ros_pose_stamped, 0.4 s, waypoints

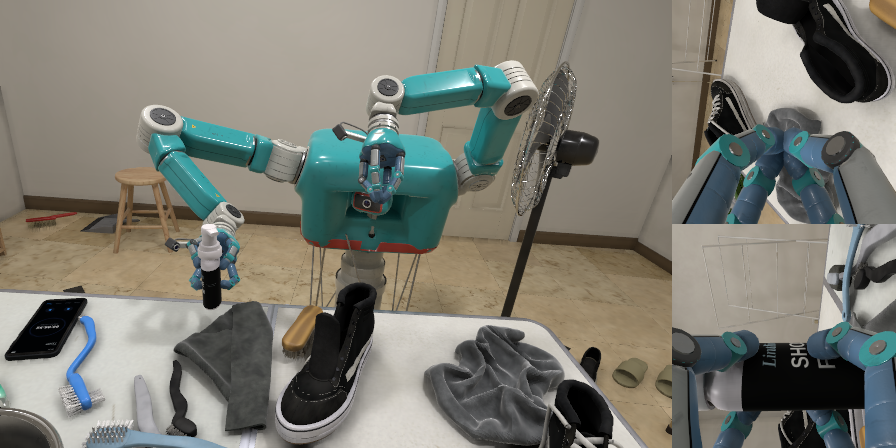R 566 -350 135, 99 12 -4, -12 70 -71, 42, tips 0 -29 121, 28 0 121, 0 26 120, -25 0 120. L 513 -63 286, 72 -4 -70, -37 -87 -32, 1, tips 0 7 123, 7 0 124, 0 -7 124, -7 0 124. Camera 1200 -185 512, -92 6 -38, 3 100 9
right_pose: {position: {x: 0.5655, y: -0.3496, z: 0.1351}, orientation: {x: -0.317, y: 0.649, z: -0.226, w: 0.654}}
right_gripper: {position: 0.0418}
right_thumb: {thumb_x: 0.0000, thumb_y: -0.0290, thumb_z: 0.1207}
right_index: {index_x: 0.0276, index_y: 0.0000, index_z: 0.1210}
right_middle: {middle_x: 0.0000, middle_y: 0.0262, middle_z: 0.1204}
right_ring: {ring_x: -0.0254, ring_y: 0.0000, ring_z: 0.1203}
left_pose: {position: {x: 0.5130, y: -0.0633, z: 0.2861}, orientation: {x: -0.890, y: 0.239, z: -0.381, w: 0.078}}
left_gripper: {position: 0.0009}
left_thumb: {thumb_x: 0.0000, thumb_y: 0.0071, thumb_z: 0.1235}
left_index: {index_x: 0.0068, index_y: 0.0000, index_z: 0.1240}
left_middle: {middle_x: 0.0000, middle_y: -0.0071, middle_z: 0.1243}
left_ring: {ring_x: -0.0069, ring_y: 0.0000, ring_z: 0.1241}

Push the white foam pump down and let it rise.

right_pose: {position: {x: 0.5276, y: -0.2581, z: 0.1368}, orientation: {x: -0.403, y: 0.597, z: -0.136, w: 0.681}}
right_gripper: {position: 0.0266}
right_thumb: {thumb_x: 0.0000, thumb_y: -0.0197, thumb_z: 0.1177}
right_index: {index_x: 0.0095, index_y: -0.0020, index_z: 0.1129}
right_middle: {middle_x: 0.0020, middle_y: 0.0120, middle_z: 0.1145}
right_ring: {ring_x: -0.0114, ring_y: -0.0020, ring_z: 0.1153}
left_pose: {position: {x: 0.5035, y: -0.0499, z: 0.3061}, orientation: {x: -0.938, y: 0.106, z: -0.323, w: 0.065}}
left_gripper: {position: 0.0000}
left_thumb: {thumb_x: 0.0000, thumb_y: 0.0018, thumb_z: 0.1211}
left_index: {index_x: -0.0003, index_y: 0.0000, index_z: 0.1200}
left_middle: {middle_x: 0.0000, middle_y: -0.0001, middle_z: 0.1203}
left_ring: {ring_x: 0.0001, ring_y: 0.0000, ring_z: 0.1201}
